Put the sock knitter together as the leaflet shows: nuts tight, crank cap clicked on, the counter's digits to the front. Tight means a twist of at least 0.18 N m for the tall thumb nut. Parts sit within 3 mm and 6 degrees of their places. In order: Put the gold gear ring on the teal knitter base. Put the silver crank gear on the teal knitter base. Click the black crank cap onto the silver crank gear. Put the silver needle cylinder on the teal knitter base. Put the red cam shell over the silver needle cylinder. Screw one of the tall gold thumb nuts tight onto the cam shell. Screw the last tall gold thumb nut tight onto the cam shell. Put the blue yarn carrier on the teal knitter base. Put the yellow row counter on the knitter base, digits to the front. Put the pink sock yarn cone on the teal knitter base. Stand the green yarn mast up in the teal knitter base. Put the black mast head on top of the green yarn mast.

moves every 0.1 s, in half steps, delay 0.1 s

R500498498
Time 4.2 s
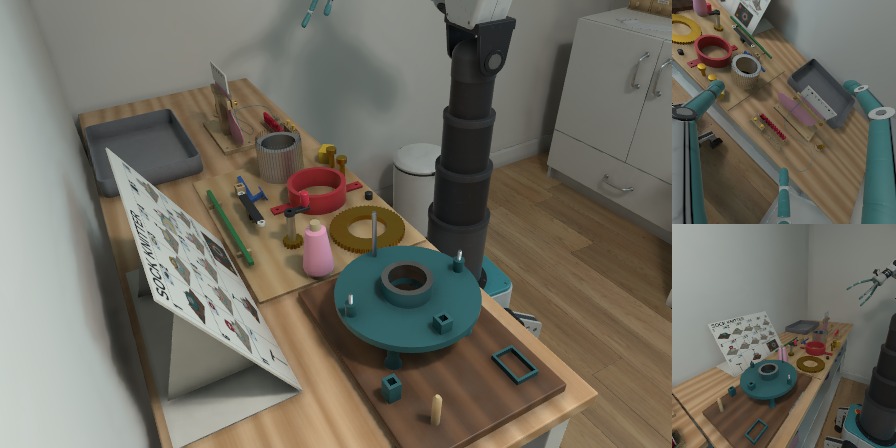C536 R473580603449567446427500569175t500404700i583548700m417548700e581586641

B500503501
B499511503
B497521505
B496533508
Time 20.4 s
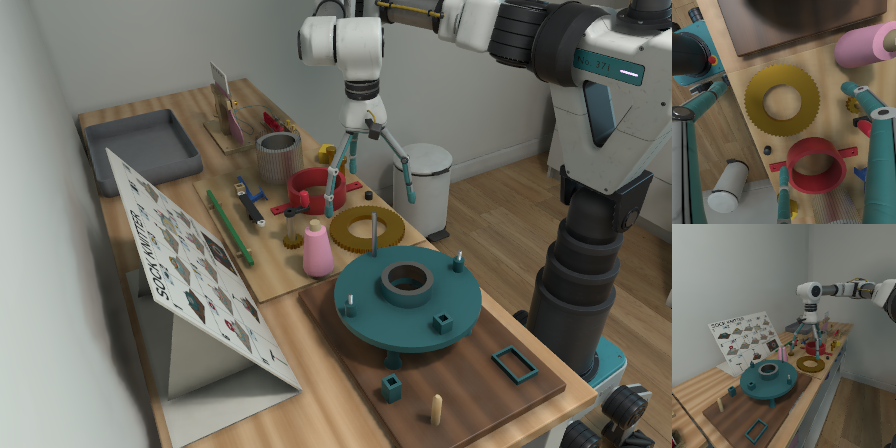C536 R507639464500600501405500531173t500407700i580547700m420547700e507565552

R502516500e506500507
hold
hold
hold
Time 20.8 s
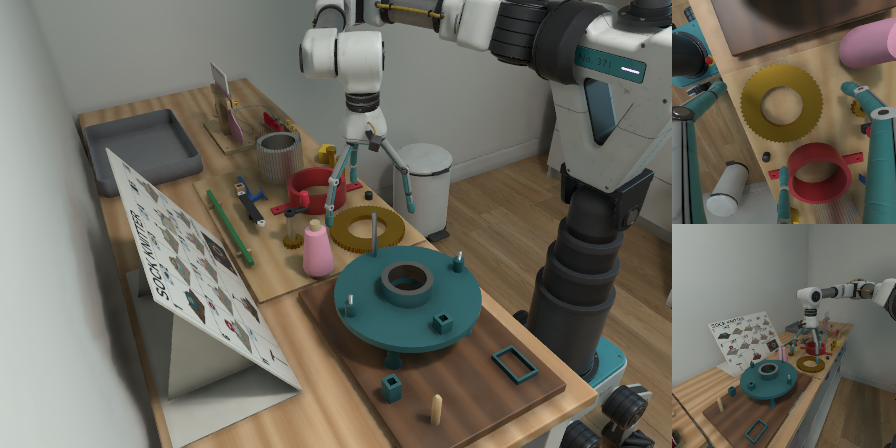C536 R507643464500600501405500531173t500407700i580547700m420547700e507565552

hold
hold
R504518501
R504538501
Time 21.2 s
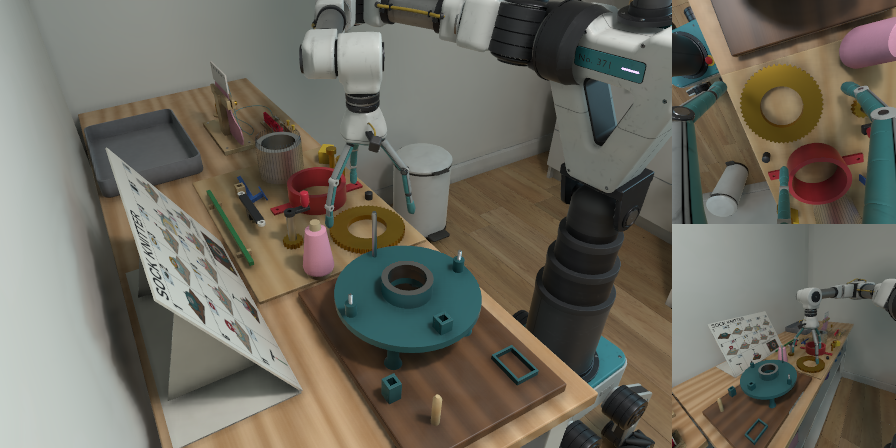C536 R507643464500600501405500531173t500407700i580547700m420547700e507565552

R507558503498500500500
R504564501
R504560501
R504550501
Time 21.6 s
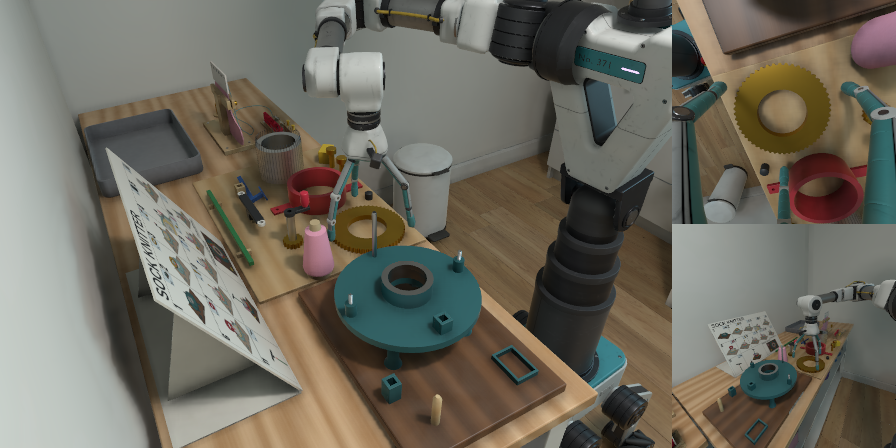C536 R507654464500600500405500531173t500407700i580547700m420547700e507569552

R504530499
hold
hold
R502498500
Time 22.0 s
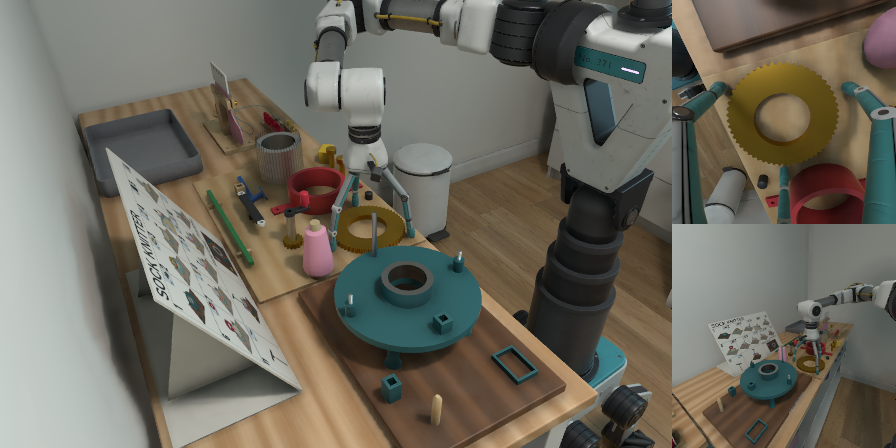C536 R507658464500600500405500531173t500407700i580547700m420547700e507570552

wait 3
Rt500506500i495497500m505497500
Rt500511500i491494500m509494500
Rt500512500i490494500m510494500
Rt500511500i490494500m510494500
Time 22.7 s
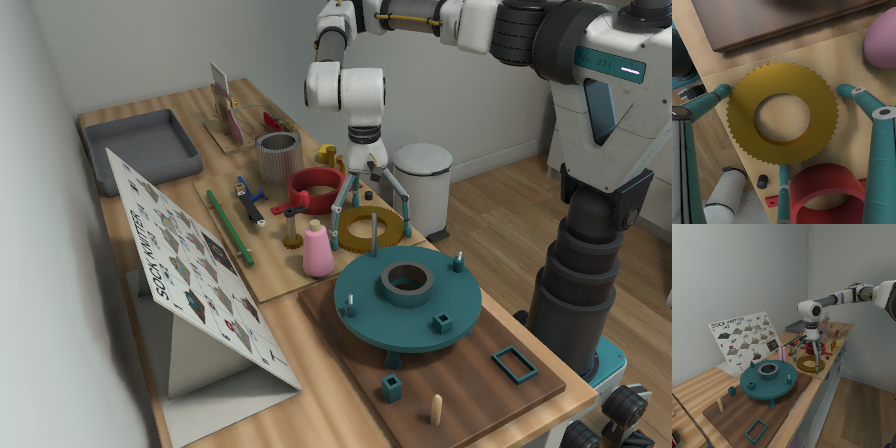C536 R507658464500600500405500531153t500416699i571541700m428541700e507570552

Rt500506502i493496502m507496502
Rt500520503i476486504m526485504
Rt500535503i457475502m544474502
Rt500540502i452472500m550471500
R502486500
R502466500m549470500
R502434500m548469500
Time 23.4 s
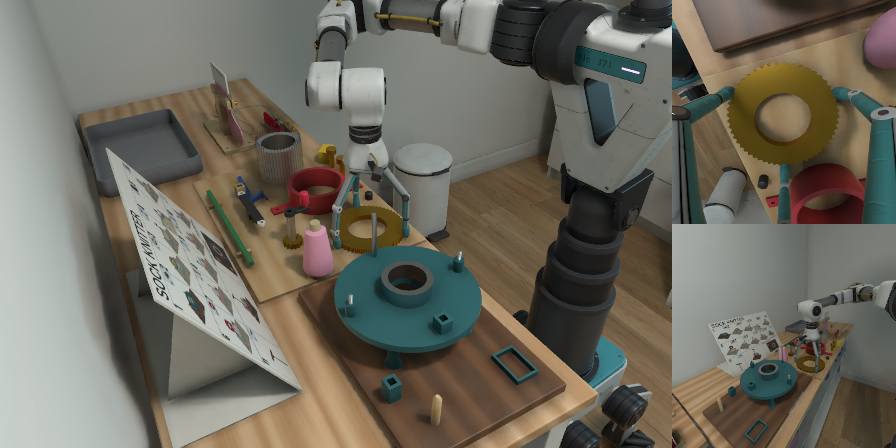C536 R507658465500600500405500531148t500420700i568541700m431542700e507570552

R503398497t500537502i453471500
R503368497e508466508
R504356493e504458501
R506354482e493452487
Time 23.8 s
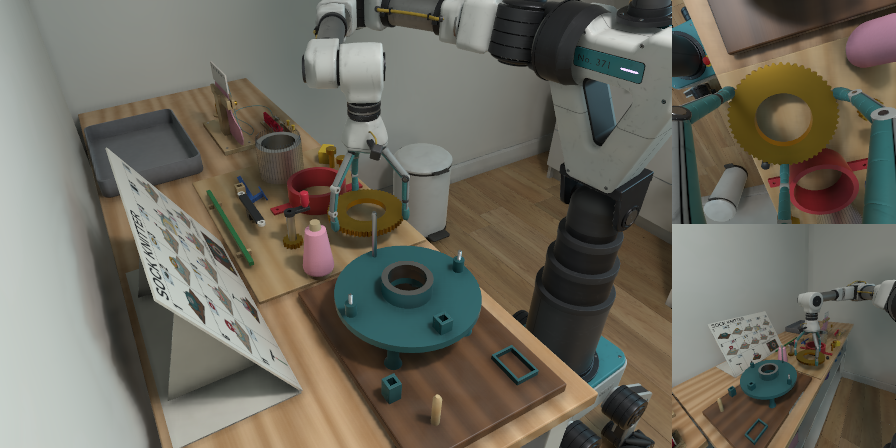C536 R507641464500600499405500531148t500420700i568541700m430542700e508565553

R510358463
R514372439
R518388413
R524406395
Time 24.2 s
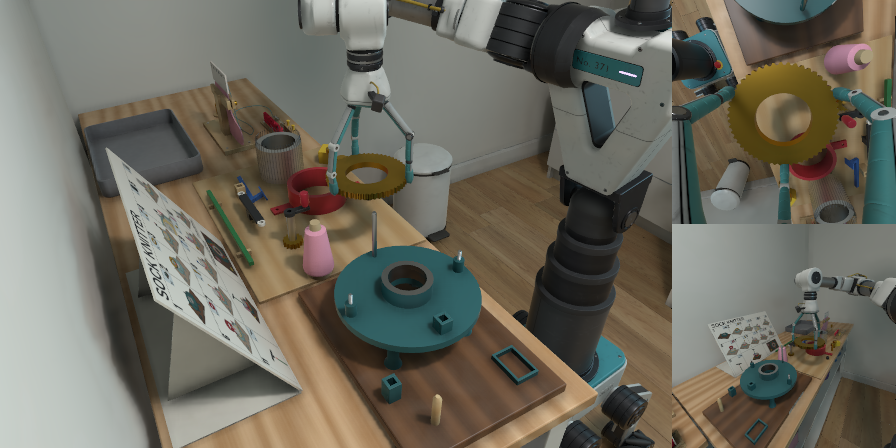C536 R508619458500600499405500531148t500420700i568541700m430541700e502555543

R528422382e458438383
R528432376e465440379
R528436374e473446377
R528436374e481452377
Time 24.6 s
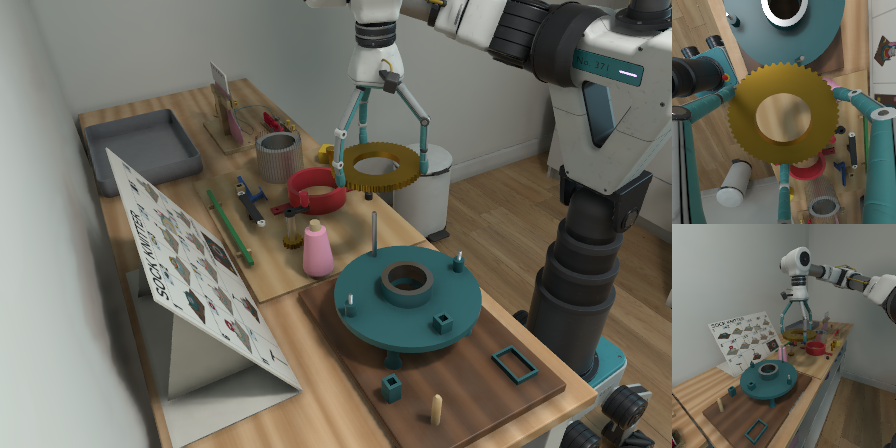C536 R512606438500600500405500531148t500420700i568541700m430541700e496544520

R528436374e491452377
R527442372e497458377
R529454370e504464378
R527490380e504482388
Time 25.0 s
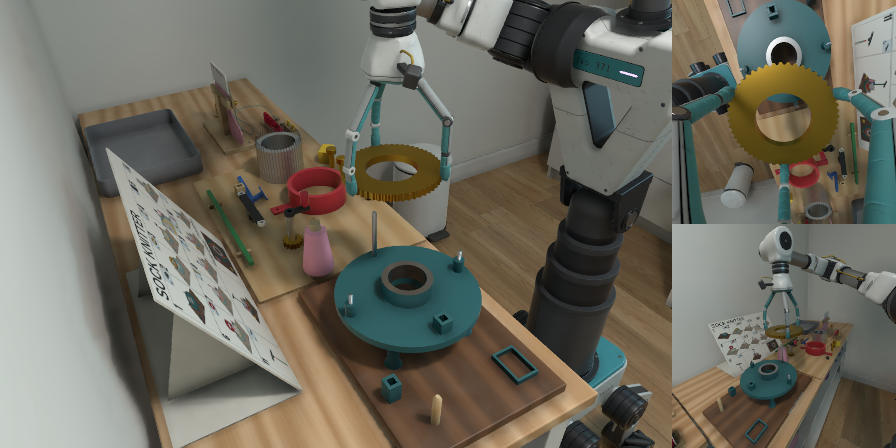C536 R517597416500600500405500531148t500420700i568541700m430541700e495536497

R522540402i454470500m548468500e500506412
R515586435e490536441
R509616467e484552469
R505622488
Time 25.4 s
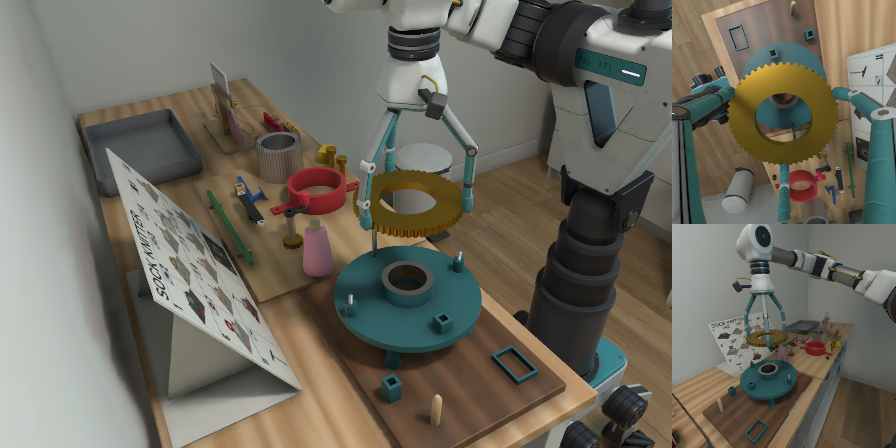C536 R520605399500600501405500531148t500420700i568540700m430541700e494539484

R504612501
R503588503
R504562501
R504538499
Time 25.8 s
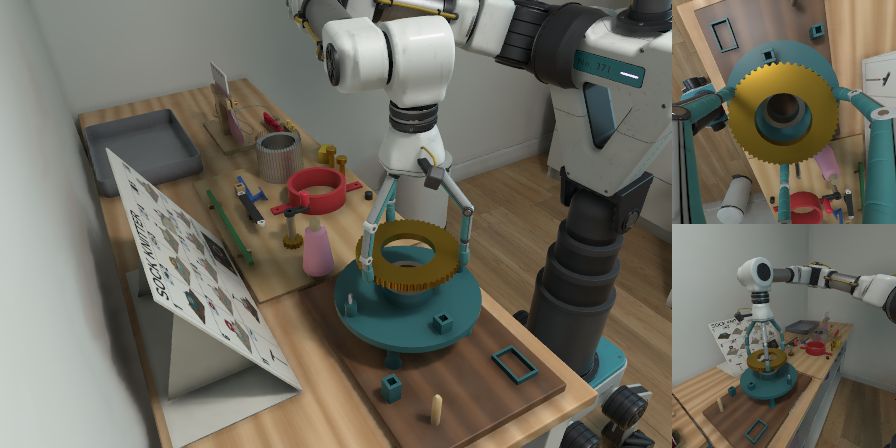C536 R520625399500600500405500531148t500420700i568540700m430541700e492548483

R504520501
R504506501
hold
hold
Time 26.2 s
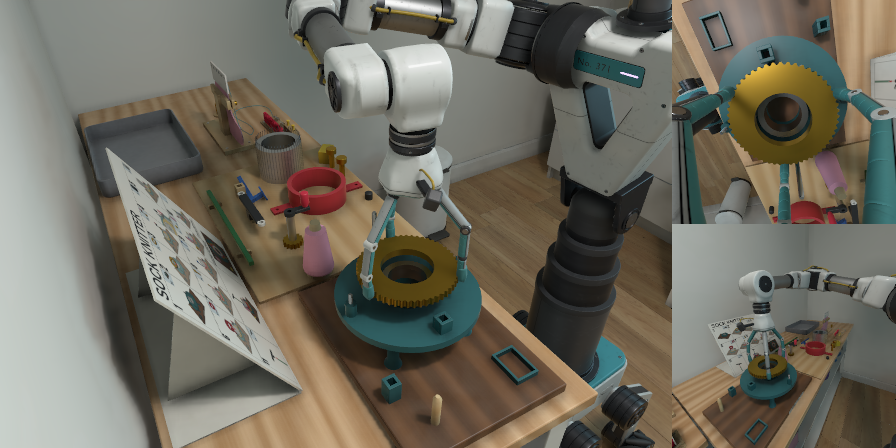C536 R520630399500600500405500531148t500420700i568540700m430541700e491550483

hold
R504500499
R505506497500500502500
R505510497t500538502m547467500
R503508497
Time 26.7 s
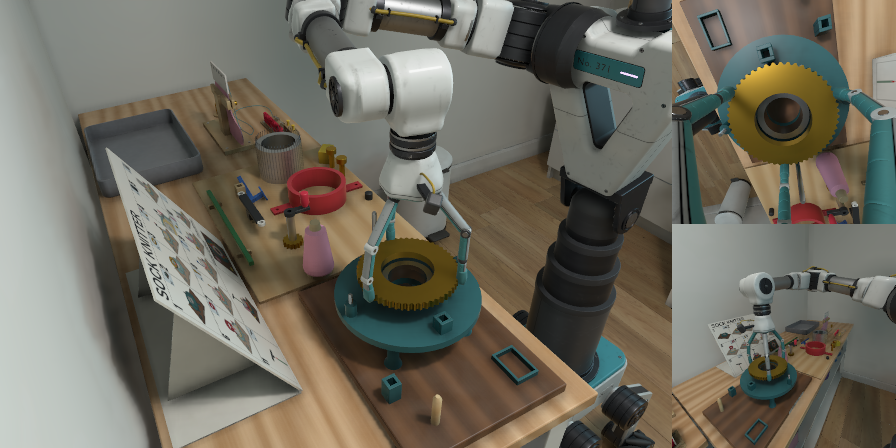C536 R520632399499600500405499531148t500420700i568540700m430541700e491550482

R502506500
R502508501
R504516501e499506502
R504524499
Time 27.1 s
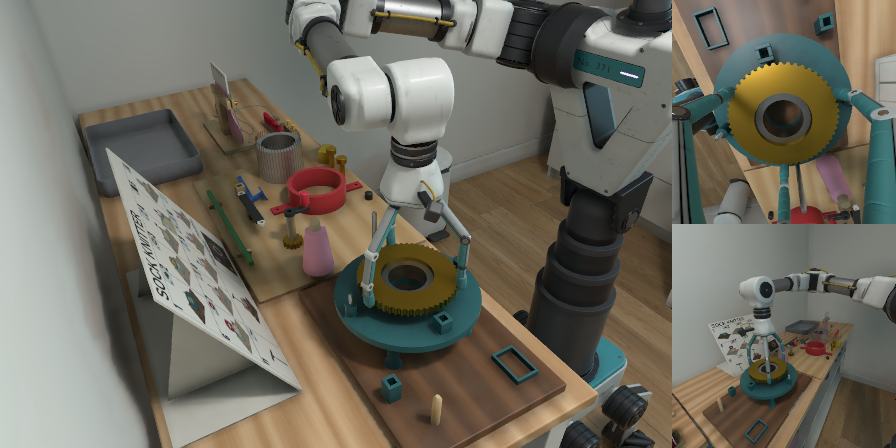C536 R520634399499600500405499531148t500420700i568540700m430541700e491552482

R504526499
R502520500
R502508500
hold
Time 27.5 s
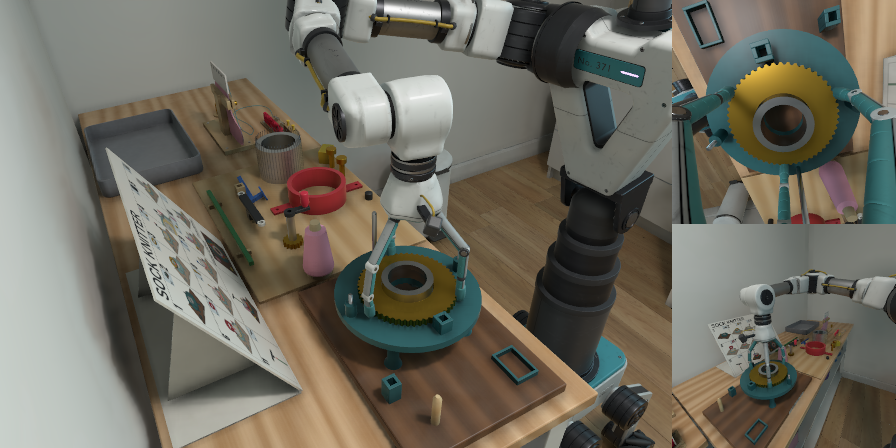C536 R520639399499600500405499531148t500420700i568540700m430541700e491553481

hold
R504500499t500519502i477485502m524483503
Rt500499500i500499500m500499500
Ri501500500m499500500
Rt500499500i501501500m499501500
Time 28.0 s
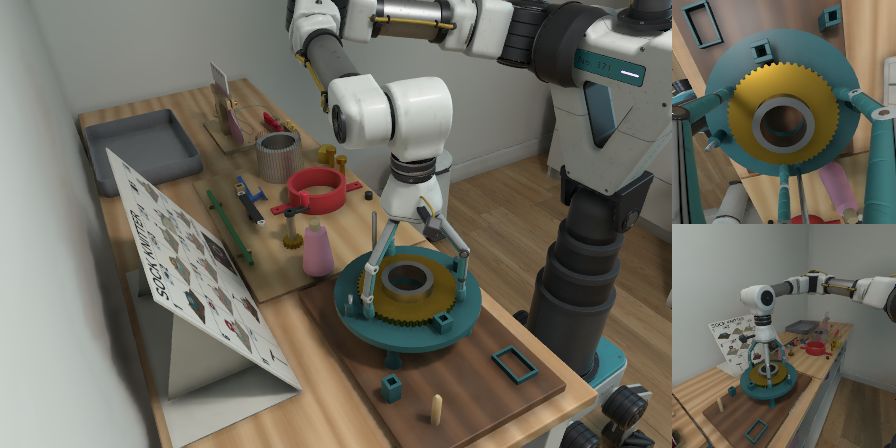C536 R520639399499600500405499531153t500417699i570542700m428543700e490554481

Rt500499500i501501500m499500500
R502498501t500498500i502501500m498501500
Rt500493500i506503500m494502500
Rt500494500i506502500
Rm498501500
hold
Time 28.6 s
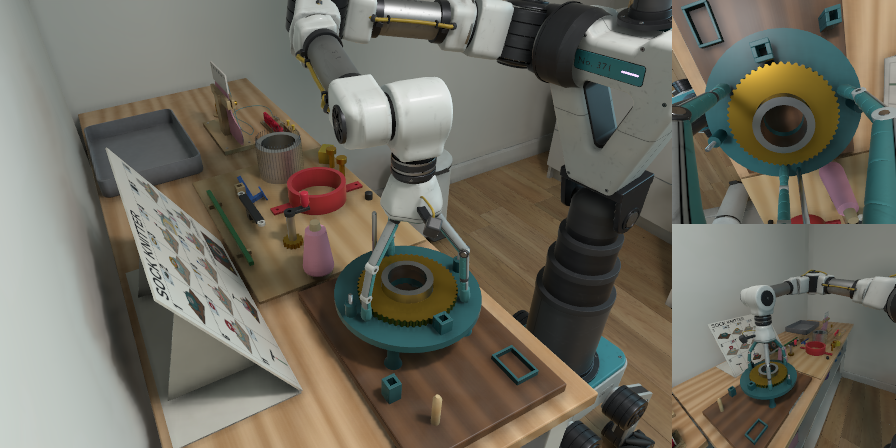C536 R520639399499600500405499531167t500410699i577545700m422545700e490554481

R504488499
R504472499
R504460499
R502456500
R502466500
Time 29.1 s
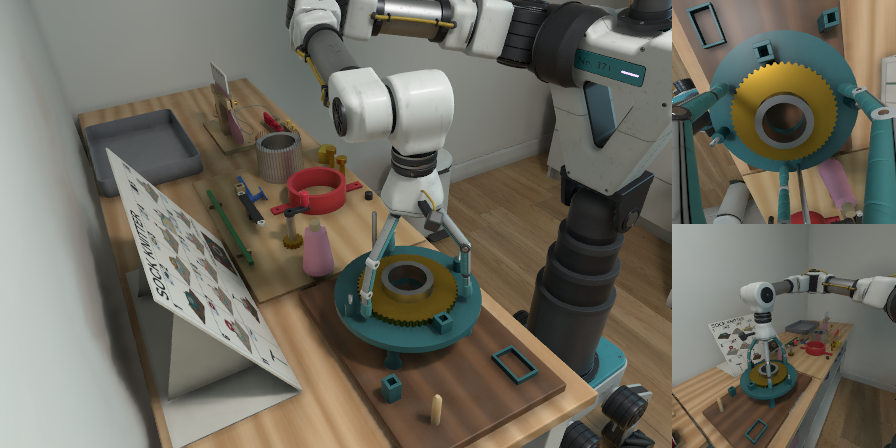C536 R520635399499600500405499531166t500410699i577545700m423545700e491551482

R502480500
hold
hold
hold
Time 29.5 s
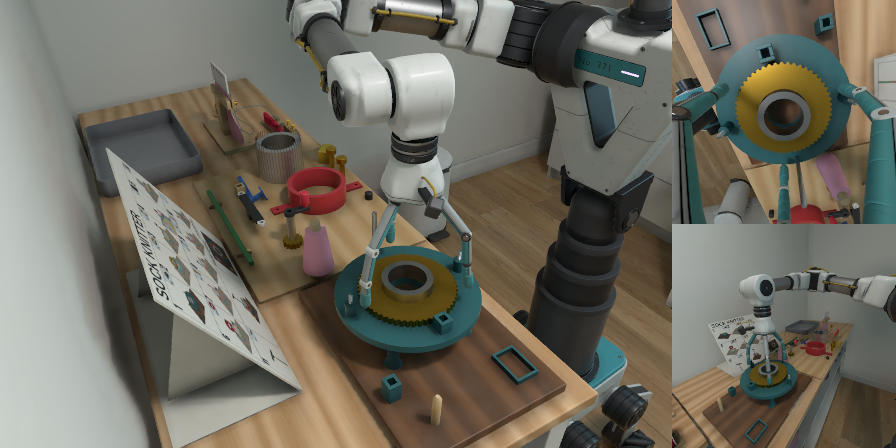C536 R520632399499600500405499531166t500410699i577545700m423545700e491550482

R504482499t500507500i496498499m505497500
R502466500t500512500i491495499m509494500
R502446500t500513500i491494500m510494500
R500436502t500513500i490494500m510494500e507470511
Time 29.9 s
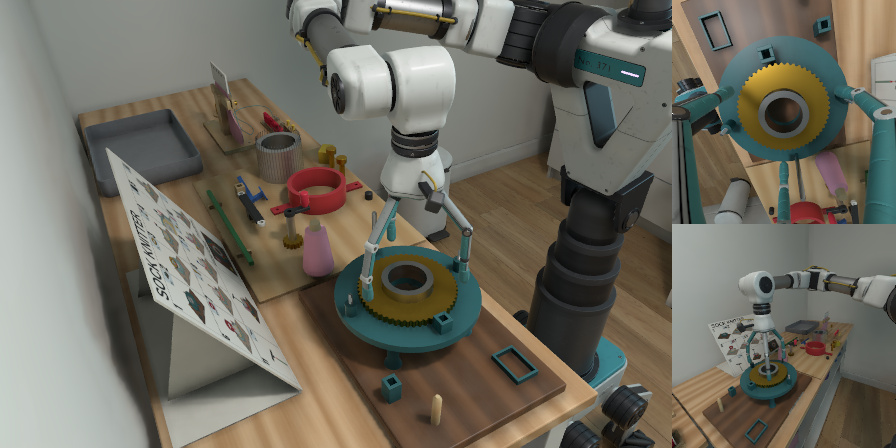C536 R520628399499600500405499531145t500422699i569540699m432539700e491548482

R497428507500502500500t500513500i489494500m510494500e508464515
R491426514502504500500t500513500i490494500m510494500
R476436530502508500500t500513500i489494500m510494500
R460450547500512500500t500513500i489494500m510494500
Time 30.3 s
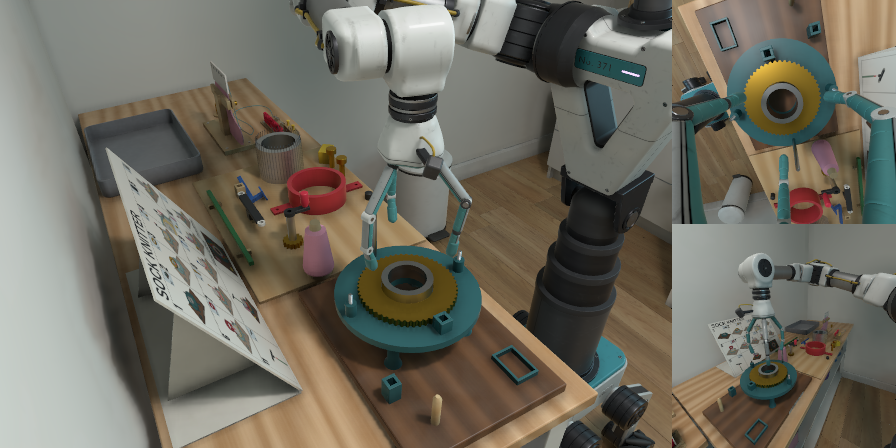C536 R518616401499600500406499533114t500439699i556532699m444532700e493543486

R447468562500516500500t500513500i489494500m510494500
R442480569500518500500t500512500i489494500m510494500
R441492572500518500500t500512500i490494500m510494500
R439498570502518500500t500512500i490494500m511494500e503510582
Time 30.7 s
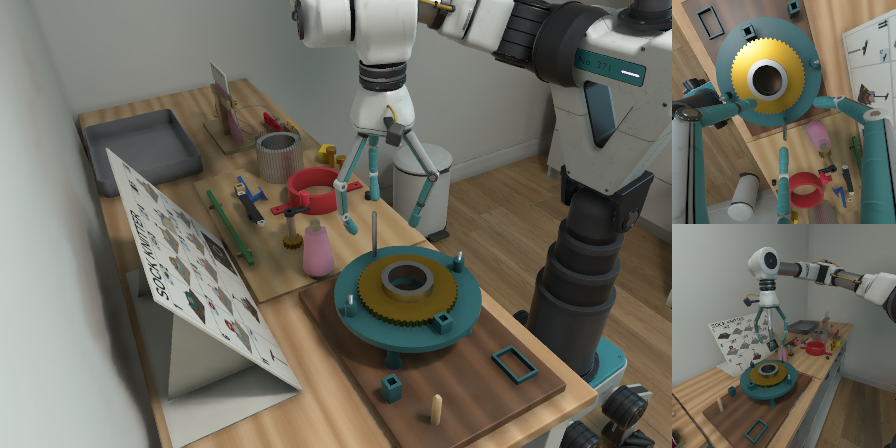C536 R508612412500600500409500542082t500455699i542525699m457524700e492543500

R439502572502518500500t500512500i490494500m511494500
R439502572502520500500t500512500i490494500m511494500
R439502572500520502500t500510500i490494500m511494500
R439500572500520502500t500505500i490494500m510494500
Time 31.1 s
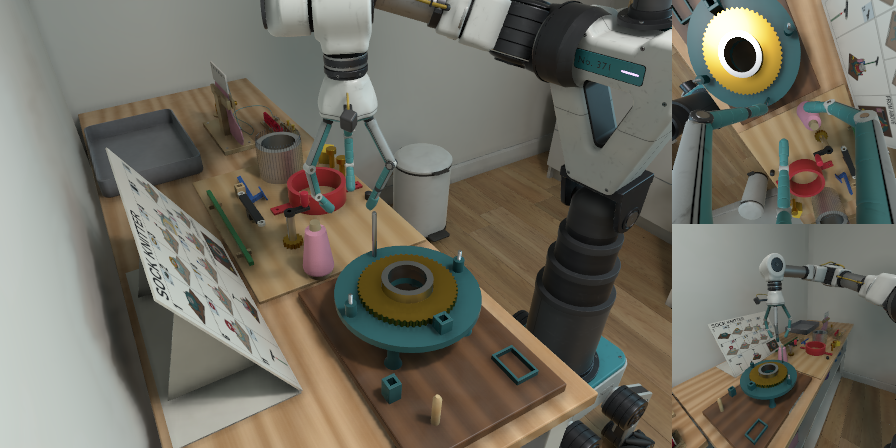C536 R497612425500600500415500553052t500471699i530517699m471517700e493546513

R439500572500518500500t500503500i496497500m505497500
R439500572500518500500t500501500i499500500m501500500
R437502573502518500500t500507499i494496498m507496498e517516564
R439502572502520501500t500500501i498499500m501499500
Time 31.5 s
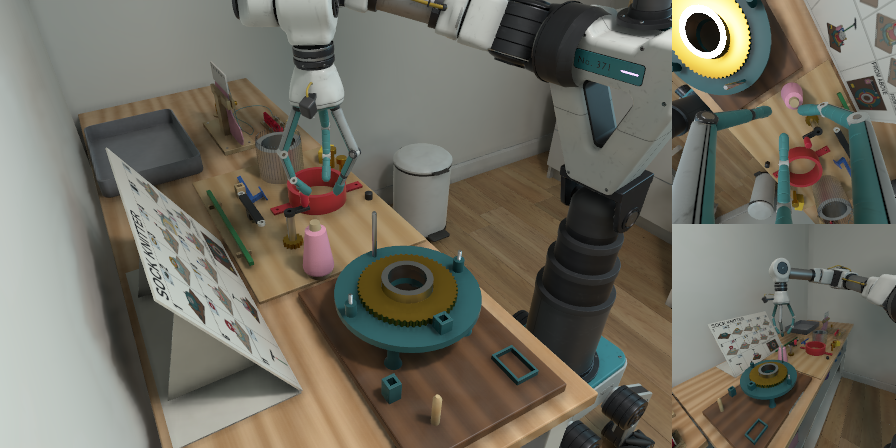C536 R486613437500600500421500562040t500475699i524514699m477514699e496549525

R439502572502520501500t500504499i494497499m506496499
R441506572500518502500t500496500i502501501m498502501
R445522564500516500500
R455538554500514500500t500497501
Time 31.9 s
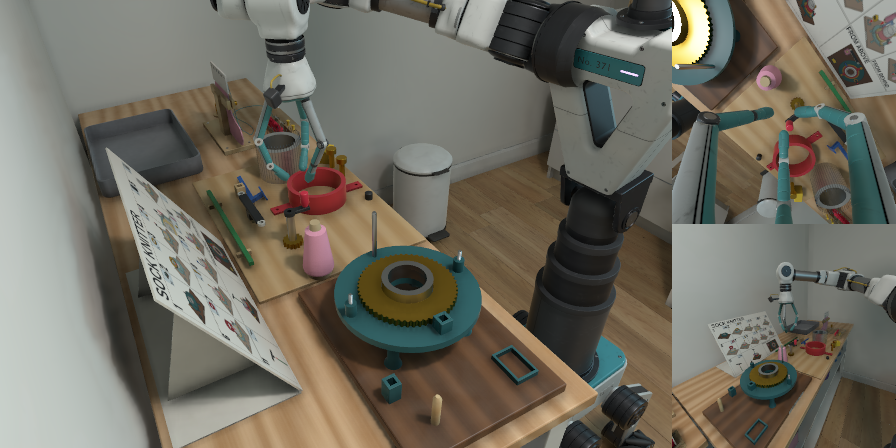C536 R475615450500600500428500570038t500474699i522513699m479513699e499552535

R467556541500510500500
R476564528500508502500m499500500
R488568517e504524516
R496566507e503520512
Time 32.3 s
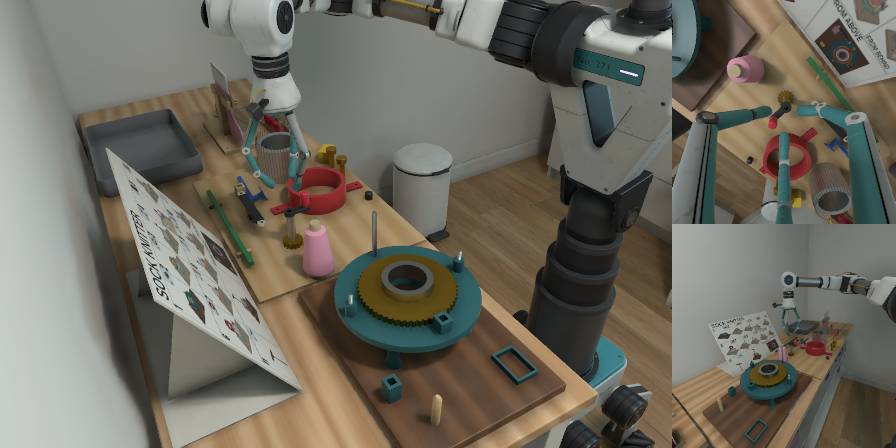C536 R470625456500600500432500574040t500474700i523513699m477513700e500557539

R500554502
R502542500
R502528500
R504520499
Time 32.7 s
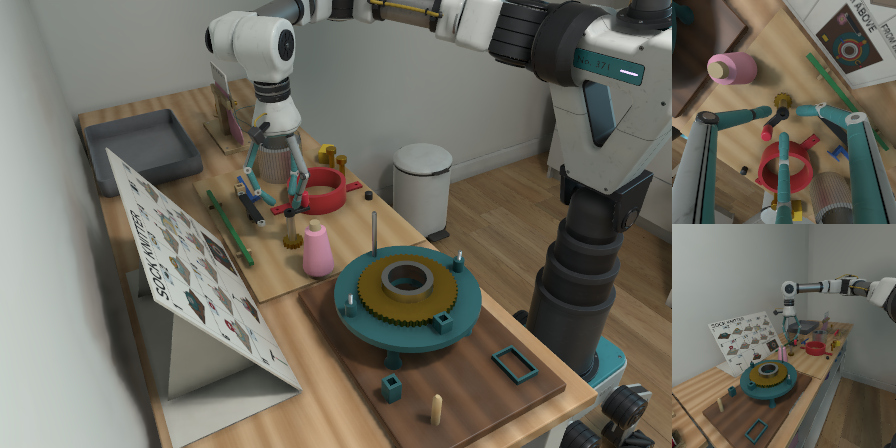C536 R469634456500600500433500574040t500474700i523513699m477513700e500560540

R504512499
R504508499
hold
hold
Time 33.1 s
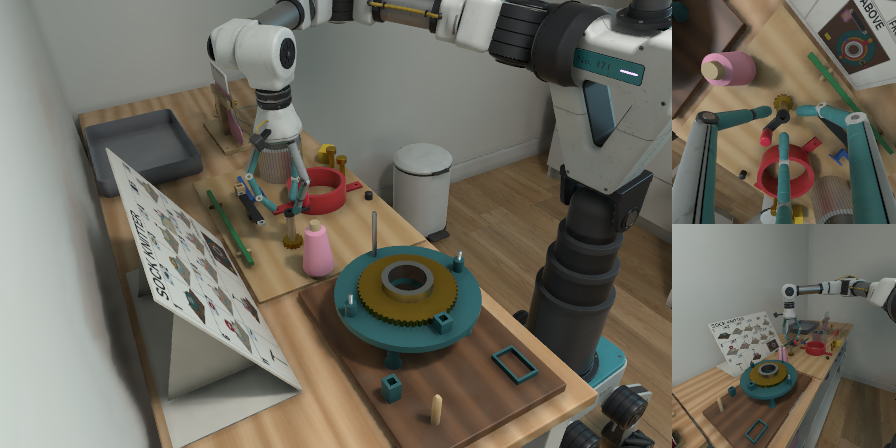C536 R469636456500600500433500574040t500474700i523513699m477513700e500560540

hold
R504514499
R506532499500502500500
R506546501
R504548499
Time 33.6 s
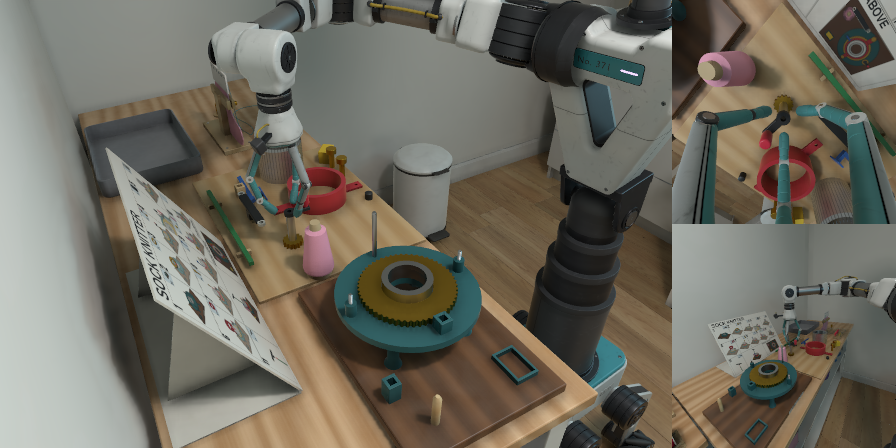C536 R470640456500600500433500574040t500474700i523513699m477513700e500562540

R504544499
R502538500
R502526500
hold
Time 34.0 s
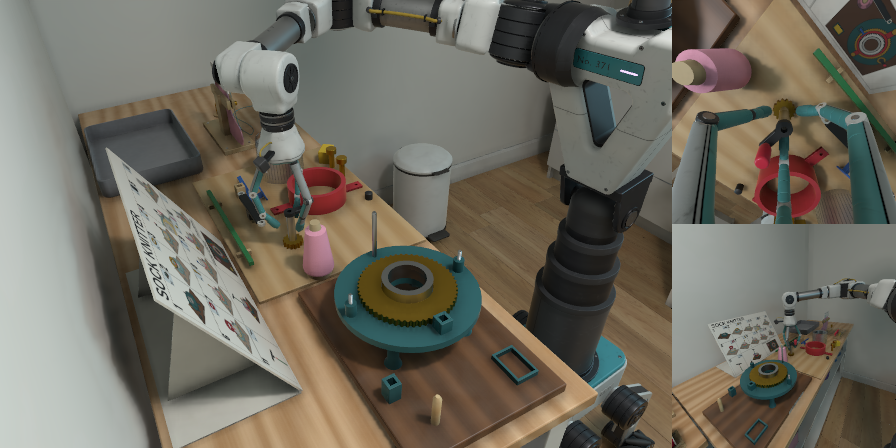C536 R470648456500600500433500574040t500474700i523513699m477513700e499564539

hold
hold
Rt500503500i498499500m502498500
Rt500509500i493496500m507496500
Rt500513500i490494500m510494500
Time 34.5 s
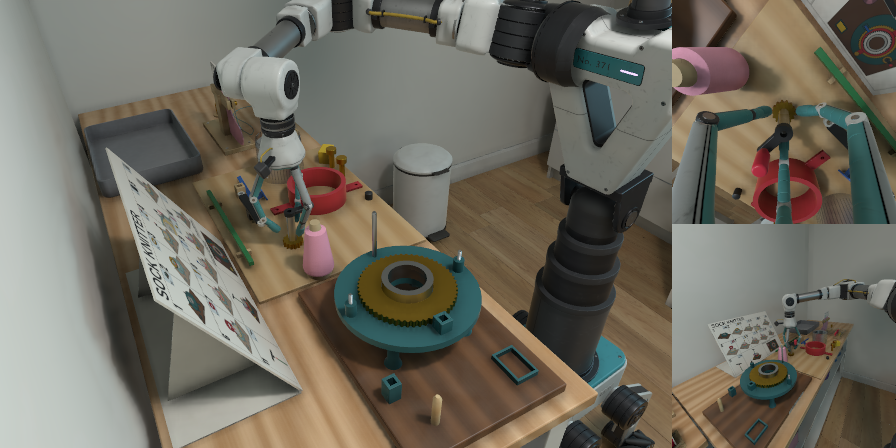C536 R470649456500600500433500574037t500476700i522513699m478512700e499565539

Rt500511500i490494500m511494500
Ri496498500m505497500
Rt500501500m501500500
Rt500505498i496498498m505497497
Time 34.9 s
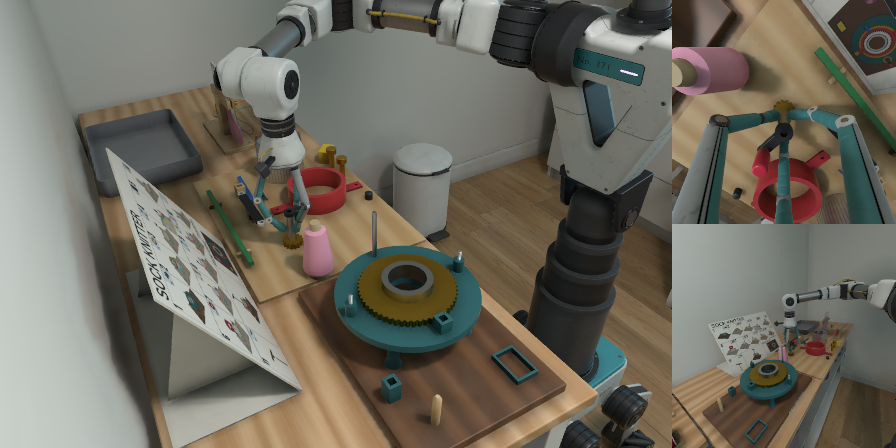C536 R470649456500600500433500574015t500488700i512507699m487508700e499565539

Rt500506498i494496498m507495497
R504494499t500506498
R504478499t500506498i493496498m508495497
R504458499t500507497i492495496m510494496e502486501
R502442500t500509497i490495496m511493496e506478507
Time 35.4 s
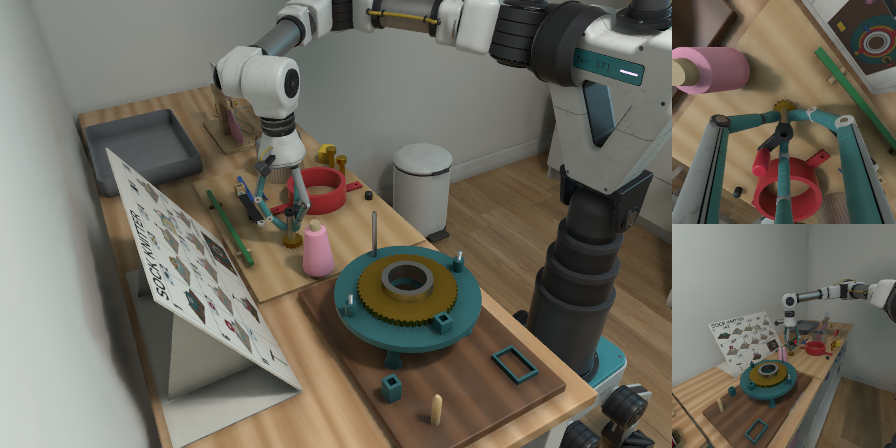C536 R470646456500600500433500574012t500489699i511506699m488507699e499564540

R502432500t500508497i491495496m510494496
R502428500t500509497i490494496m512493495
R503422497t500510497i489493496m513492495
R508408492500492500500t500511496i487492495m515491494
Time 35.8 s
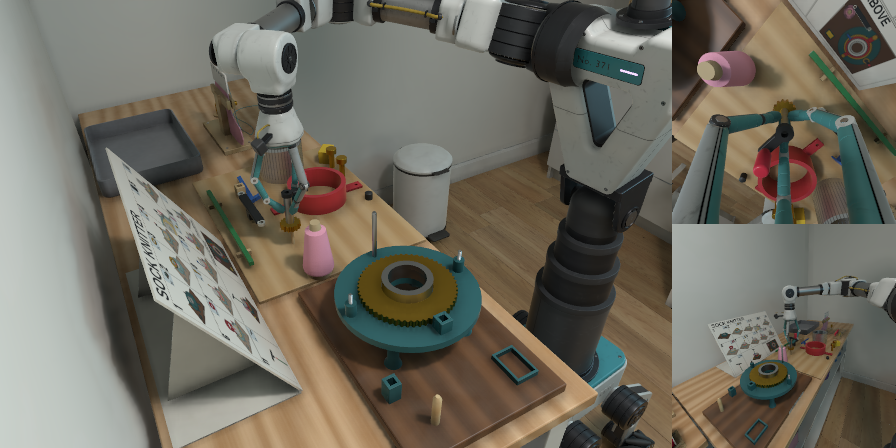C536 R470635456500600500433500574012t500489699i511506698m488507699e500560540

R519398483502480500500
R543402463504454499500
R566416441506430499500m514492494e485462452
R581430427506412499500e481458439
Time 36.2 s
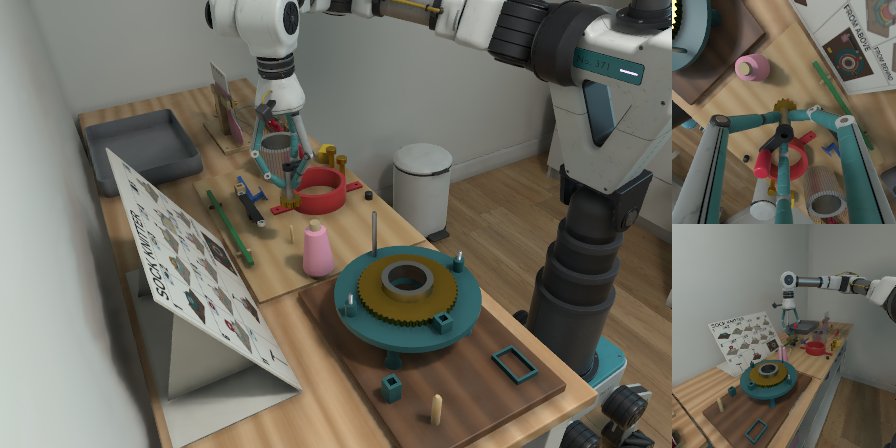C536 R475619451500600501418500558011t500490699i511506699m489506699e499554535

R586432422506404499500
R586434422506402499500
R588434421508402498500
R588436421507404496500
